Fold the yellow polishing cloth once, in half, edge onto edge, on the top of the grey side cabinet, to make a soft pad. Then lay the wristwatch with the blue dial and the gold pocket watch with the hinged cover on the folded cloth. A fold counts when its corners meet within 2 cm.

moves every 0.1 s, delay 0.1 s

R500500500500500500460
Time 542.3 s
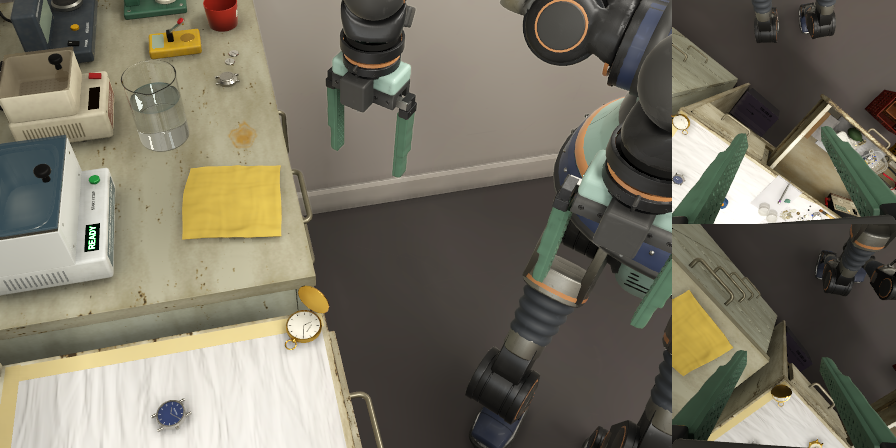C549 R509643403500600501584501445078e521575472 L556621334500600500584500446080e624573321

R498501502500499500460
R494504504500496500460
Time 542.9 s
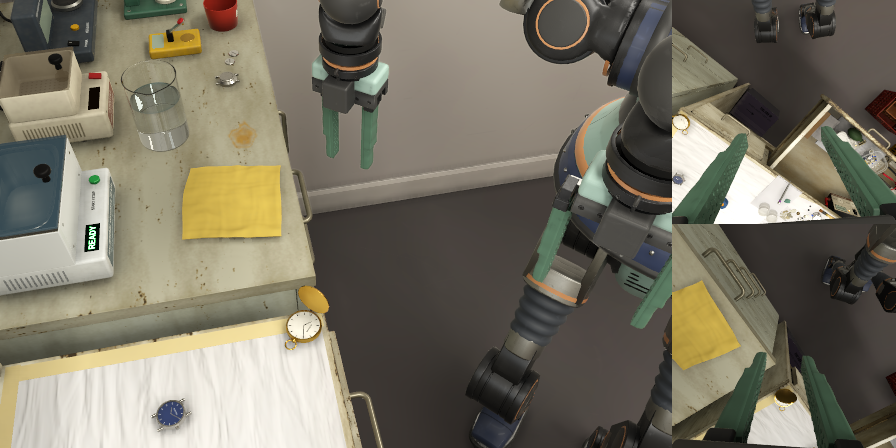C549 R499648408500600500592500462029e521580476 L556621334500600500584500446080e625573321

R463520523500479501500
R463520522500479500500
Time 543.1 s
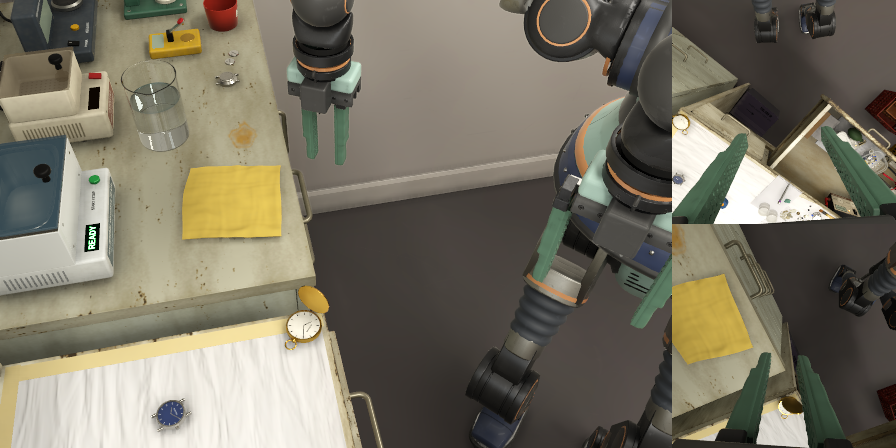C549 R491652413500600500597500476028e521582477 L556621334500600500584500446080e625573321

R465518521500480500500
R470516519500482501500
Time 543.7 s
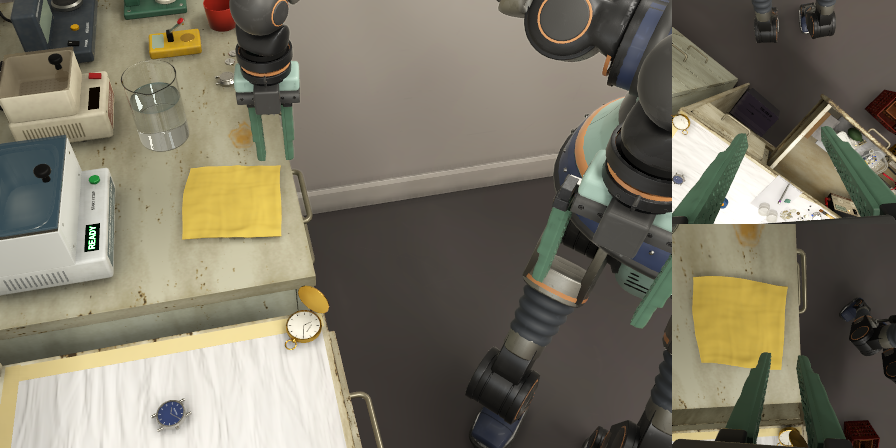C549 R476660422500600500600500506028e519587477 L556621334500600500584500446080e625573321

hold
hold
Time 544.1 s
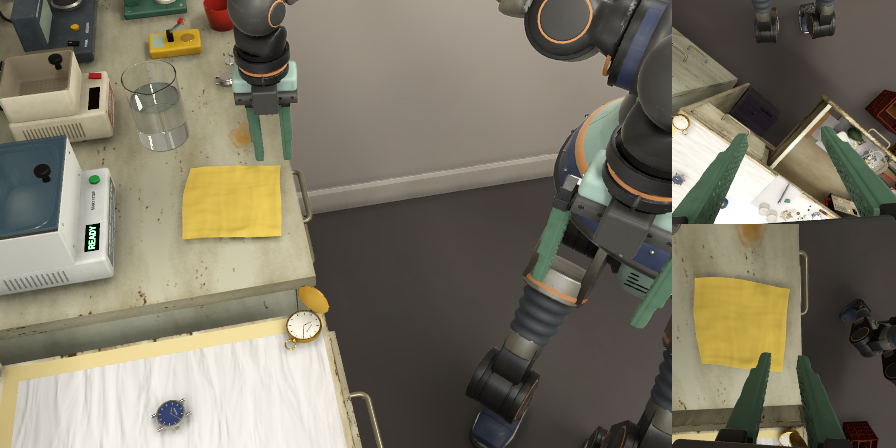C549 R476660422500600500600500506028e519587478 L556621334500600500584500446080e624573321

R500505500
R499511500
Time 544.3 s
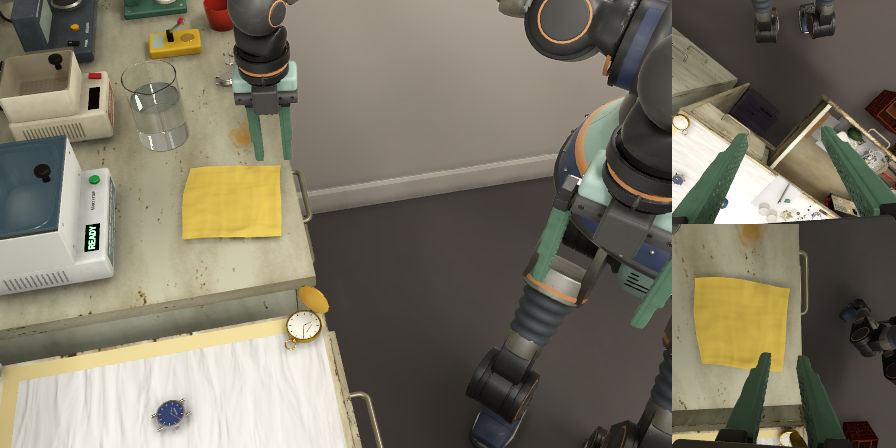C549 R476661422500600500600500506028e519587477 L556621334500600500584500446080e624573321

R499521501
R498529503500501500500
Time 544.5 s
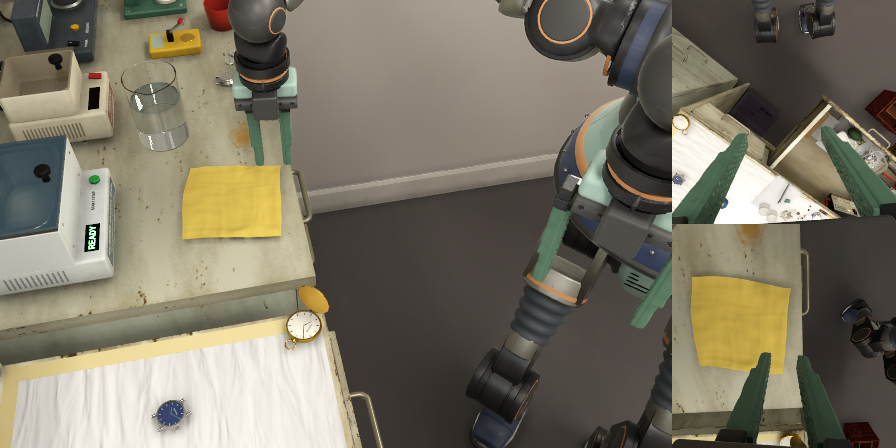C549 R476665423500600500600500506028e518588477 L556621334500600500584500446080e624573321

R498533502
R498531502500501501500
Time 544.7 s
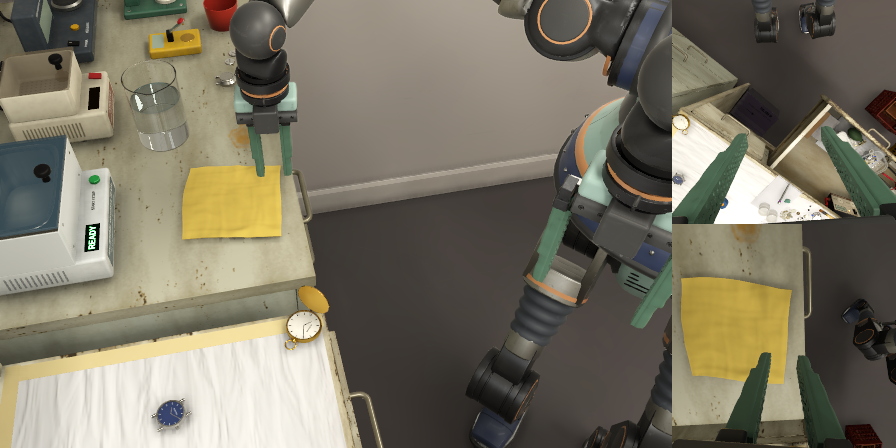C549 R475673423501600500600499505028e516590476 L556621334500600500584500446080e624573321

R499523502
R499514501
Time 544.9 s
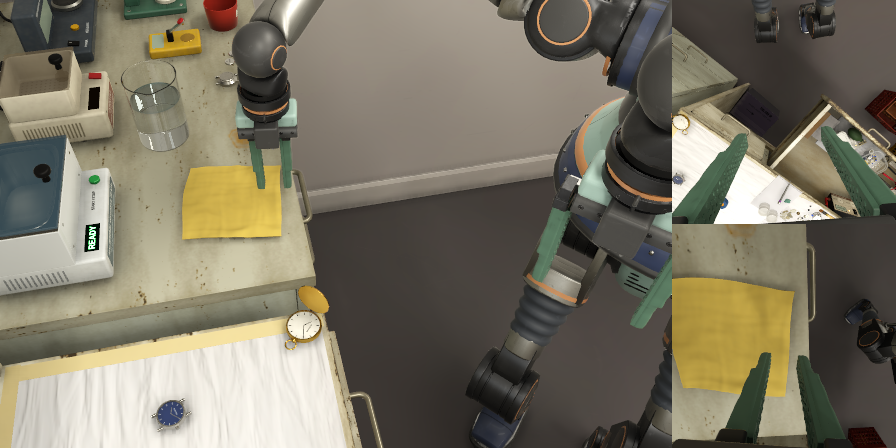C549 R475678423500600500600500505028e515591476 L556621334500600500584500446080e624573321

R499507500
hold
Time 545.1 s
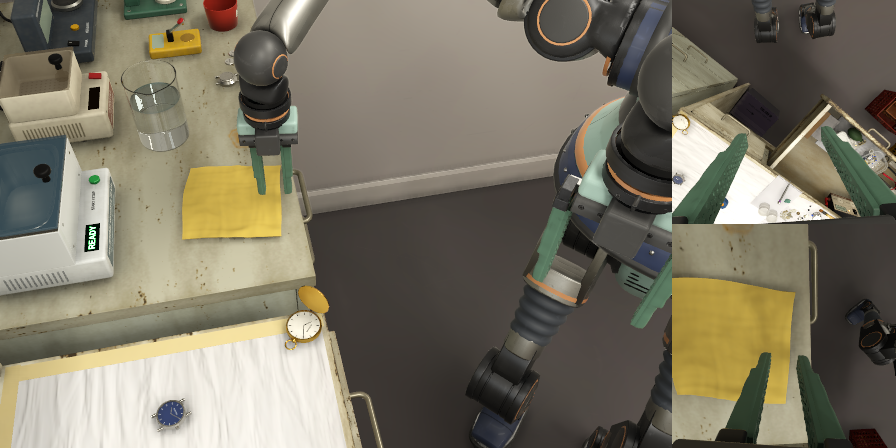C549 R475680423500600500600500505028e515592475 L556621334500600500584500446080e624573321

hold
hold
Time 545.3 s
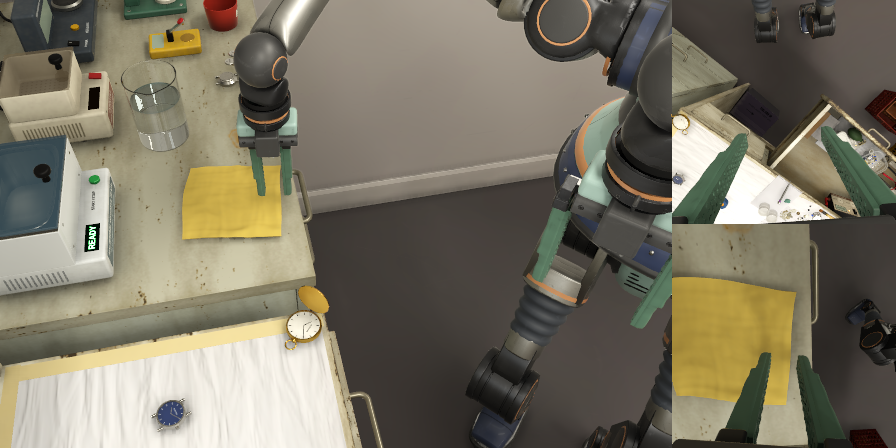C549 R475680423500600500600500504028e515592475 L556621334500600500584500446080e624573321

R500505500
R500511499
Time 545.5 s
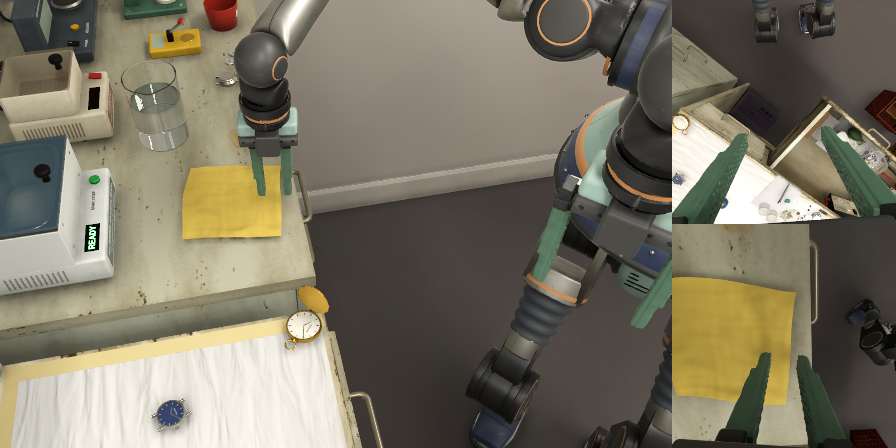C549 R475681423500600500600500505028e515592475 L556621334500600500584500446080e624573321

R500514498
R501513499
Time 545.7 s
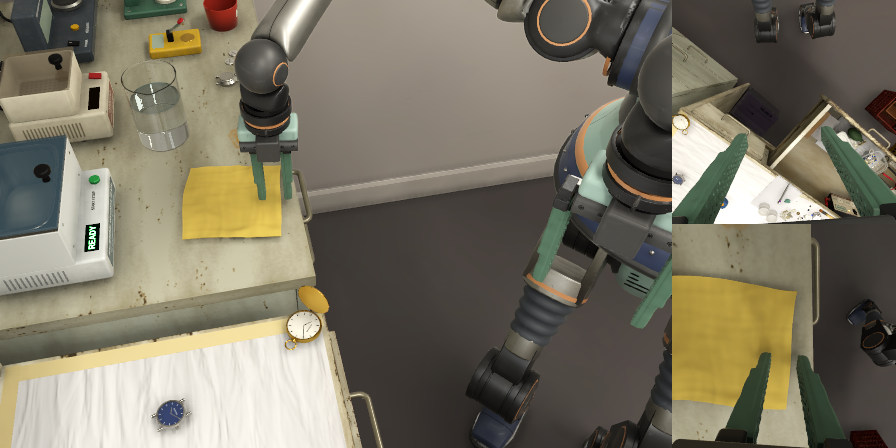C549 R475684423500600500600500504028e514594475 L556621334500600500584500446080e624573321

R501511500
R500508499
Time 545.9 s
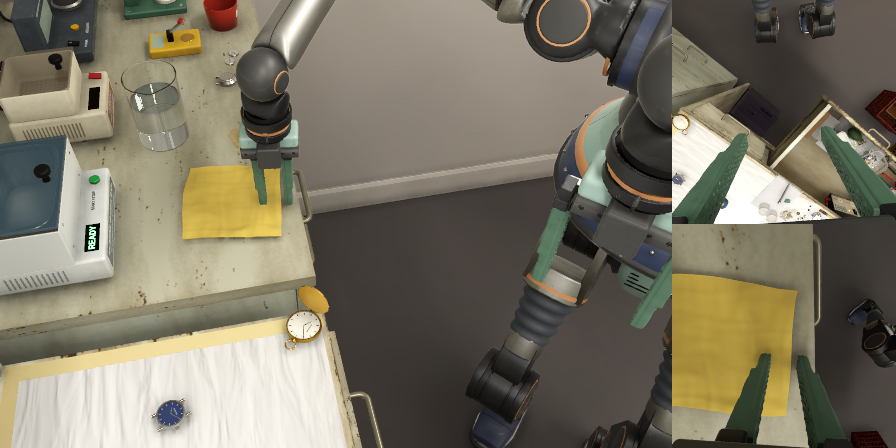C549 R475685423499600499600501504028e514594475 L556621334500600500584500446080e624573321

R500508500501500499497
hold
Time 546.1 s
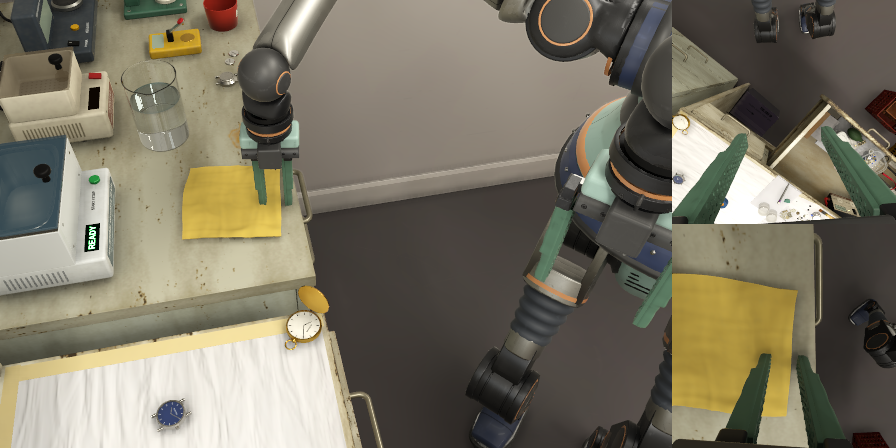C549 R475685423499600500600501504025e513595474 L556621334500600500584500446080e624573321

R502508500500500498497
hold
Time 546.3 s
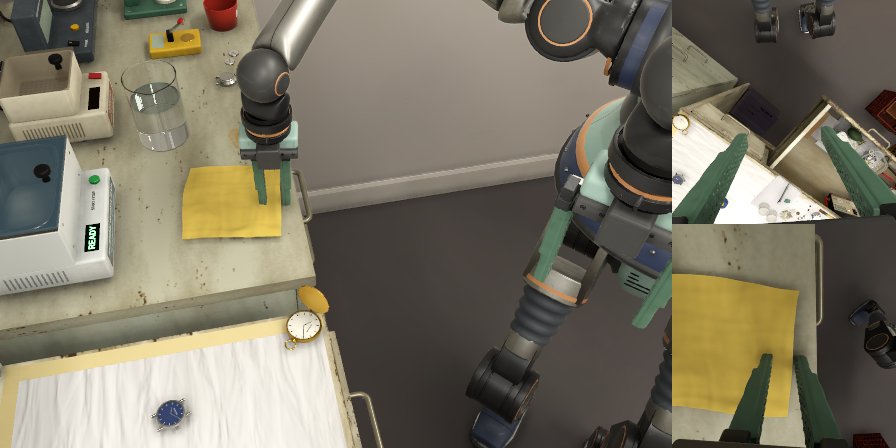C549 R474685423499600500600501504022e513595474 L556621334500600500584500446080e624573321

R503508500500500498497
hold
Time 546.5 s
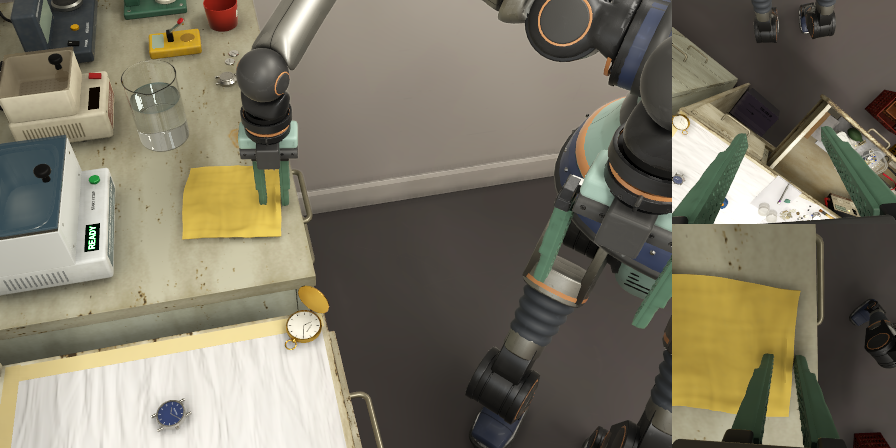C549 R474685423498600500600502504020e513595474 L556621334500600500584500446080e624573321

R503508500500500498497
hold
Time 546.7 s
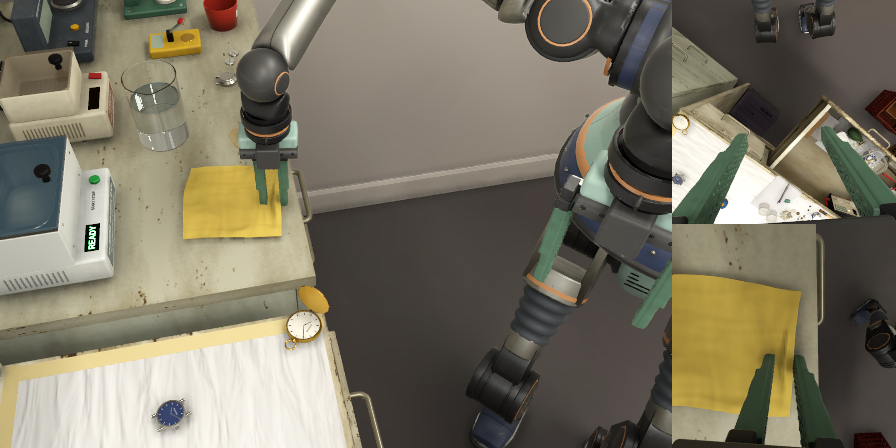C549 R474685423498600500600502504017e513595474 L556621334500600500584500446080e624573321

R504508500501500498497
hold
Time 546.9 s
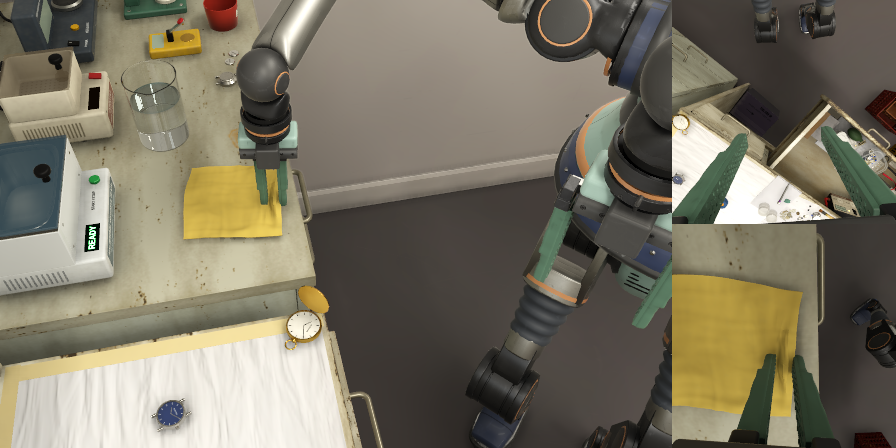C549 R474685423498600500600502504014e513595474 L556621334500600500584500446080e624573321

R504508500500499498497
hold
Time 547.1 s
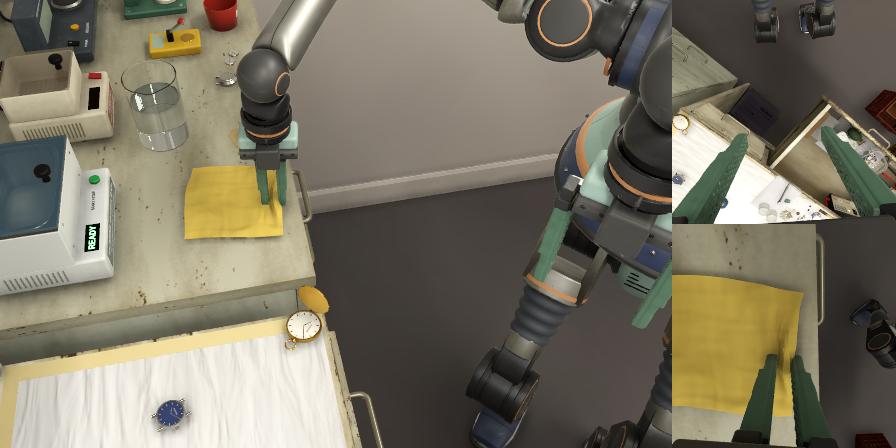C549 R474685423498600500600502504012e513595474 L556621334500600500584500446080e624573321

R504508501500500497497
hold
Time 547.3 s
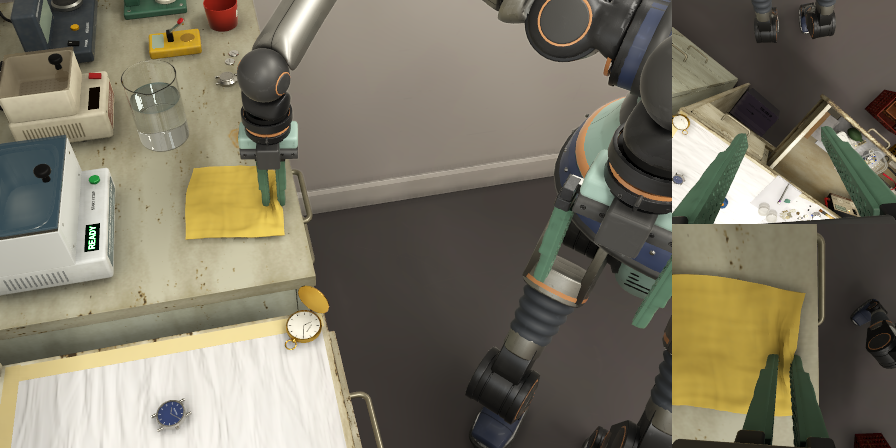C549 R474685423498600499600502504008e513595474 L556621334500600500584500446080e624573321

R503508501501500498497
hold
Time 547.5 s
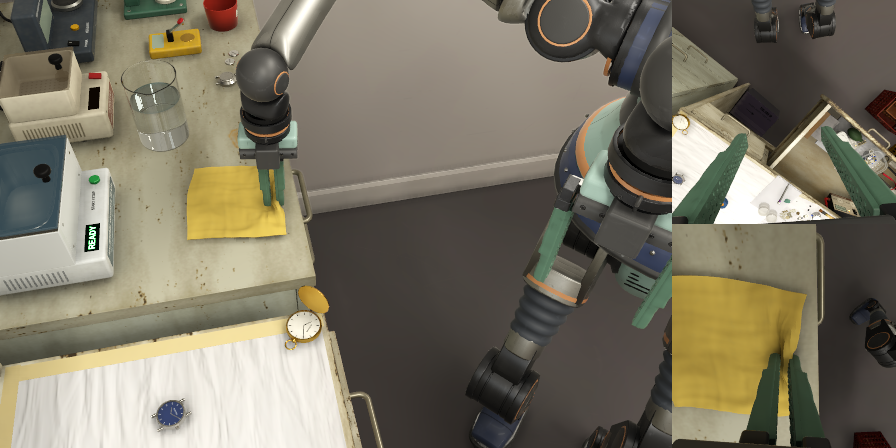C549 R474685423499600500600501504003e513595474 L556621334500600500584500446080e624573321

hold
R503504500
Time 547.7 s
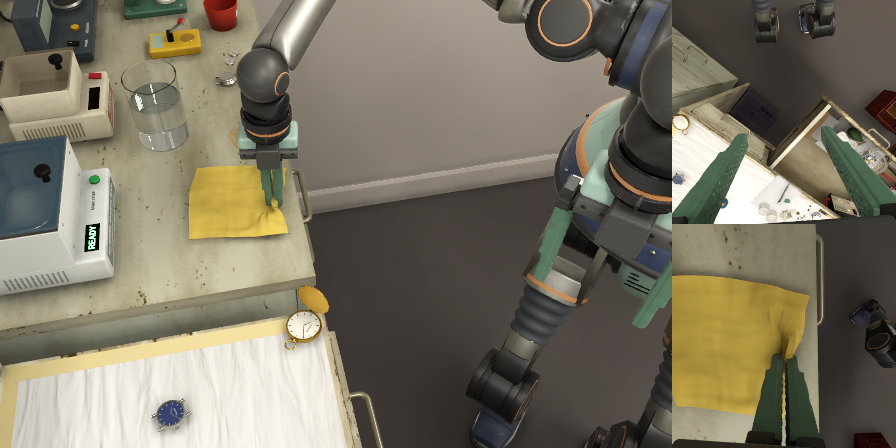C549 R474685423498600500600502504003e513595474 L556621334500600500584500446080e624573321

R502498500
R498488500
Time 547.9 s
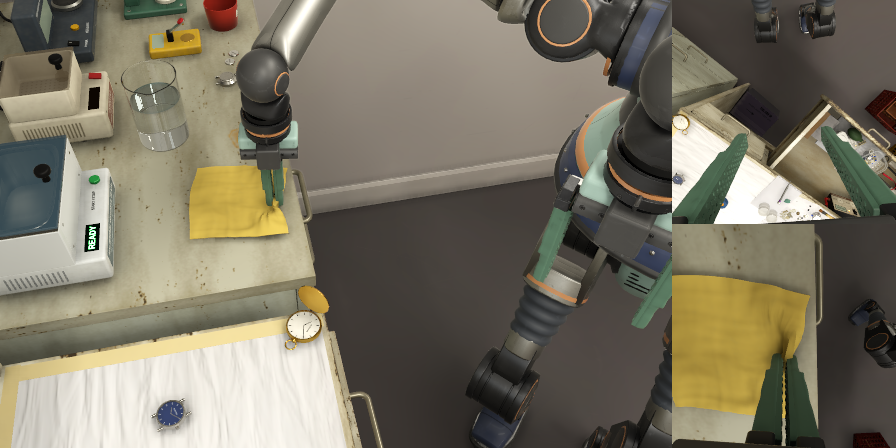C549 R475685423500600500600500504003e513595474 L556621334500600500584500446080e624574321

R494479500
R492475500
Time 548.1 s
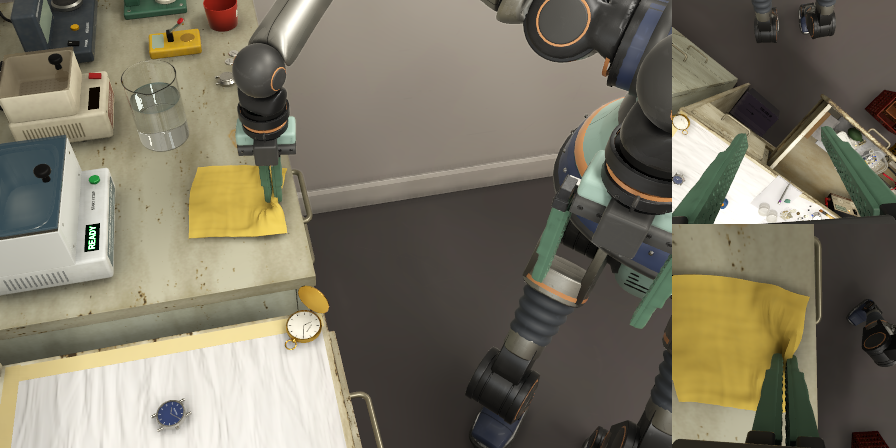C549 R474681423500600500600500504003e514594475 L556621334500600500584500446080e624573321

R491475500
R493480499
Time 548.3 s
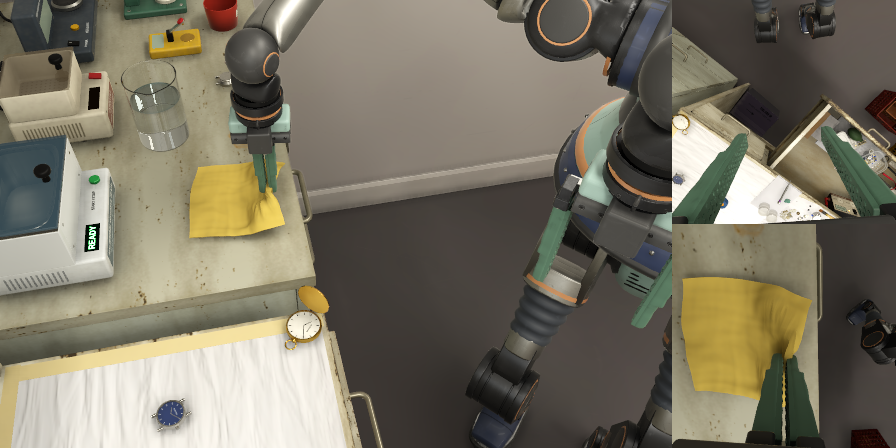C549 R472675423500600500600500504003e514593475 L556621334500600500584500446080e624573321

R495486500
R497494500
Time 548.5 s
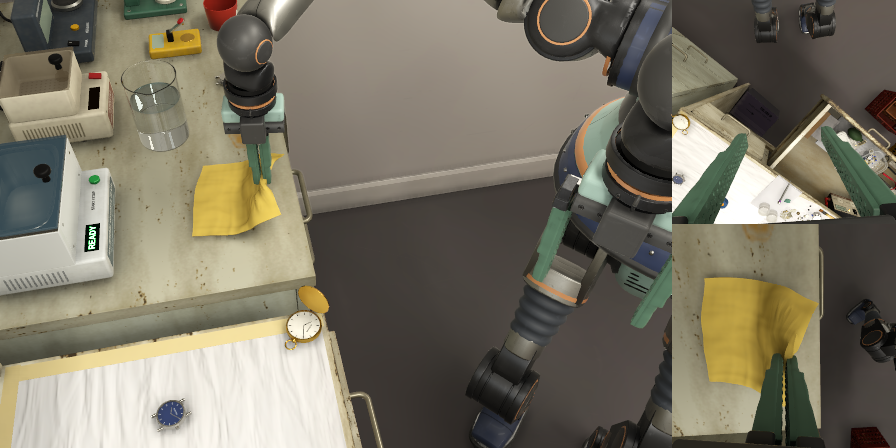C549 R470671423500600500600500504003e514593475 L556621334500600500584500446080e624573321

R499498500
hold
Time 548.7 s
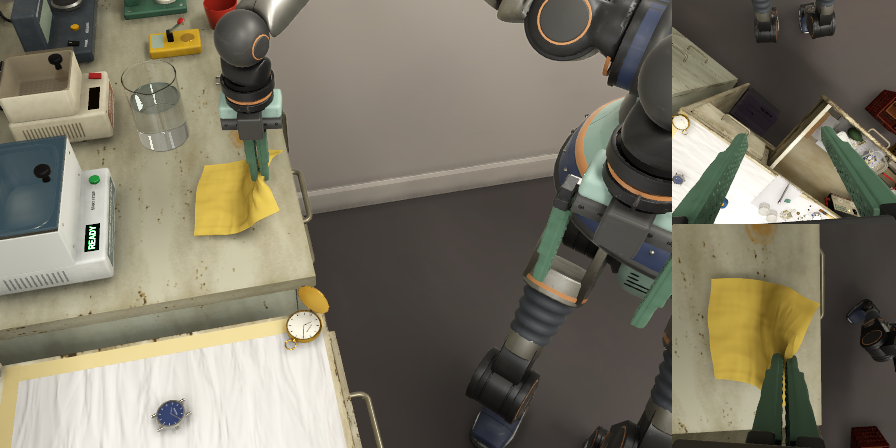C549 R470671423500600500600500504003e514593475 L556621334500600500584500446080e624573321

hold
hold
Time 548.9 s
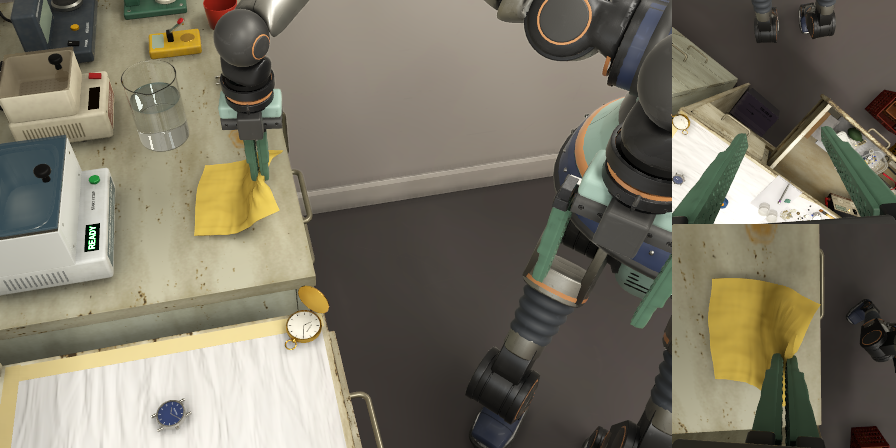C549 R470671423500600500600500504003e514593475 L556621334500600500584500446080e624573321

R495500500
R489499501
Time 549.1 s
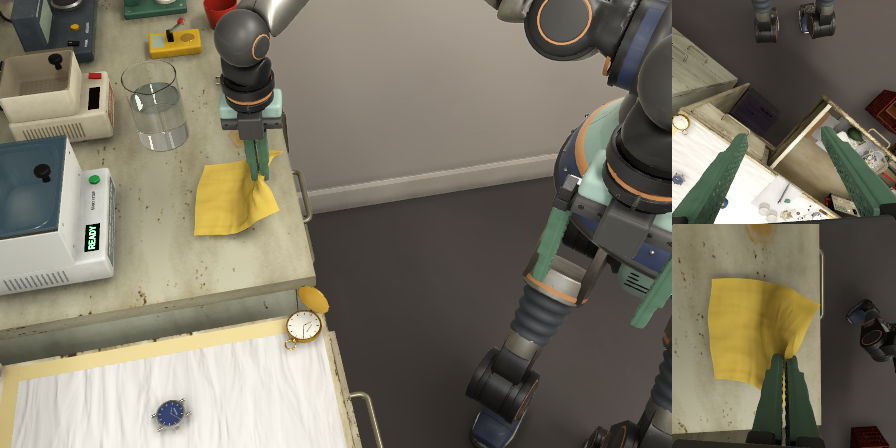C549 R469671423500600500600500504003e514593475 L556621334500600500584500446080e624573321

R482498502
R476499502499501500500
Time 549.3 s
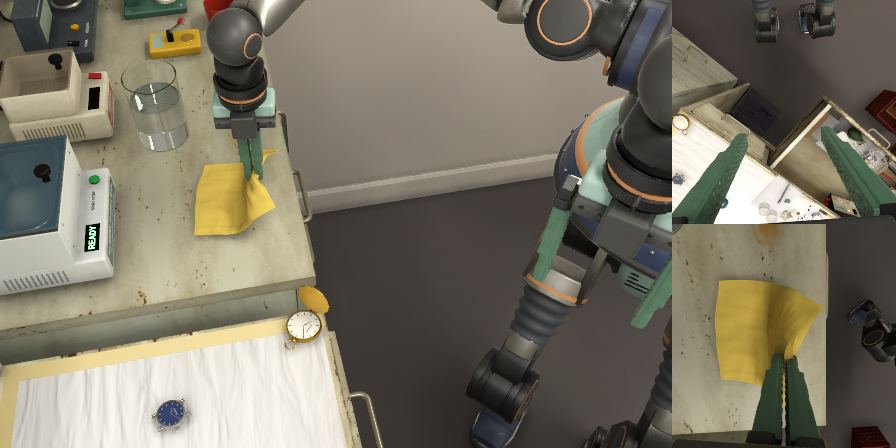C549 R466671423500600500600500504003e513596474 L556621334500600500584500446080e624573321

R476505502
R480512501500500500500
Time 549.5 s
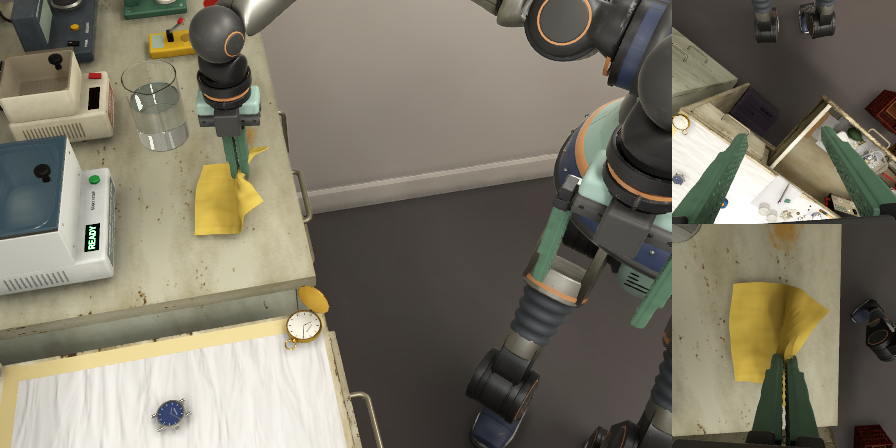C549 R459672423500600500600500503003e511599472 L556621334500600500584500446080e625573321

R486518500
R492521500
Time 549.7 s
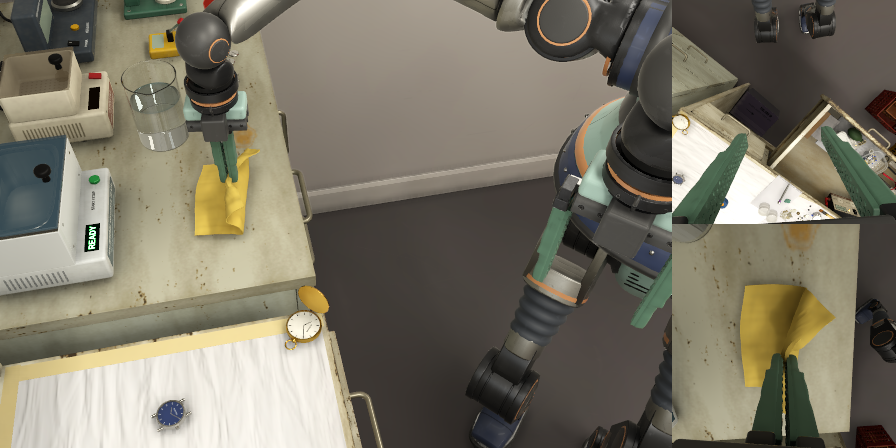C549 R457675423500600500600500503003e509604470 L556621334500600500584500446080e625573321

R495518501
R496513501
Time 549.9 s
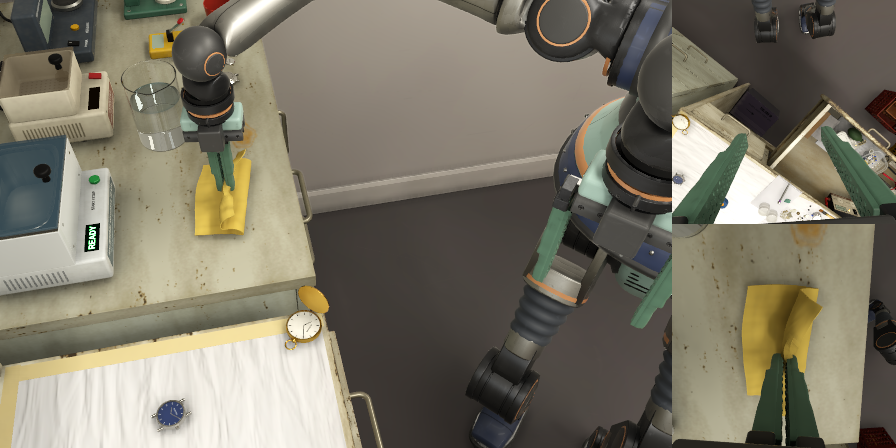C549 R456679424500600500600500503003e508606470 L556621334500600500584500446080e625573321

R498507500
hold
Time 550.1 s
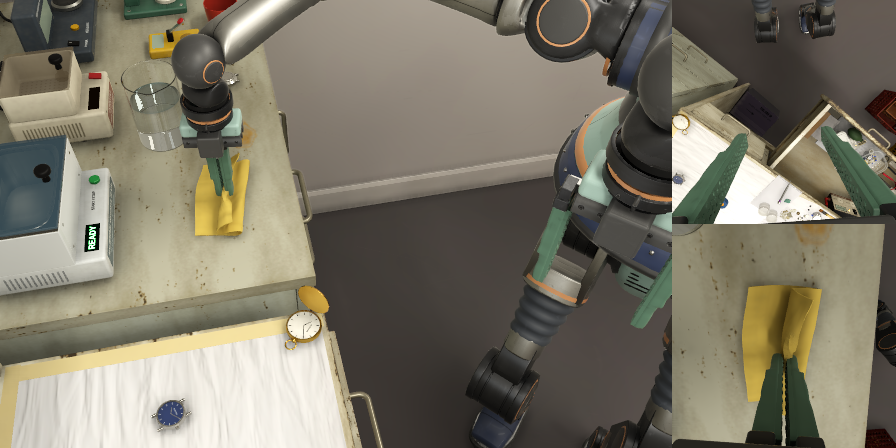C549 R455681424500600500600500504003e508607469 L556621334500600500584500446080e625573321

hold
hold
